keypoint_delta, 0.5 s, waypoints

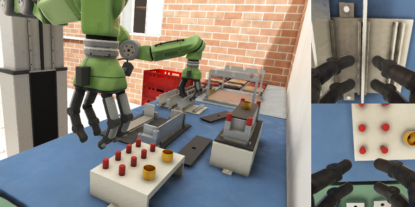R -93 188 416, 0 100 -1, 88 0 -48, 28, tips 18 -22 146, 18 22 147, -18 22 147, -18 -23 147. L 188 267 1123, 1 100 -1, 88 -1 -48, 21, tips 18 18 147, 18 -18 147, -18 -18 146, -18 18 147. Base. Camera 325, 2 27 96, 100 -8 0

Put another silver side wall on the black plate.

R500500500t500500500i500500500m500500500r500501500 L500500499491500507508499498t500495500i500505500m500505500r500495500 B500500500
